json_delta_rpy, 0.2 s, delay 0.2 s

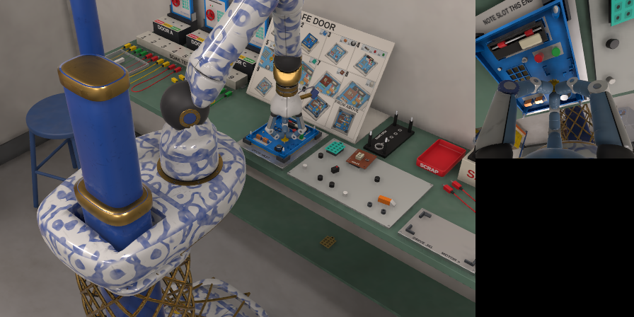R 405 -19 37, 1 1 -100, -76 -65 -1, 6, tips 0 -12 133, 9 4 132, -10 5 133. Base. Camera -719 -900 1061, 57 54 -61, 68 -73 -2

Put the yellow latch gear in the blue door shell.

{"arm": {"position": {"x": 0.0, "y": -0.3, "z": -1.0}, "rotation": {"roll": 0.2, "pitch": 0.2, "yaw": 0.0}, "grip": 0.00}}
